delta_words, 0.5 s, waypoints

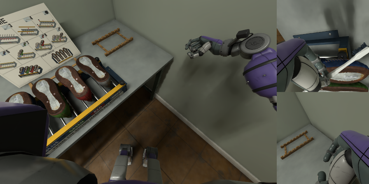R 228 343 391, -82 57 -5, -2 5 100, 13, tips 17 27 107, 17 67 108, 6 44 74, -10 40 66. L -598 356 84, 54 25 80, -28 -85 45, 0, tips 15 -38 124, 20 -53 125, 3 -52 125, -13 -52 121. Base. Head 6 63. Camera 535, 0 89 45, 100 0 0

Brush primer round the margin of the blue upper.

R right 0t500500500i500500500m500500500r500500500 L right 53 up 31 away 80 cw 10 tipleft 1t503465481i499524487m502508496r500502499 B500500500 E500500
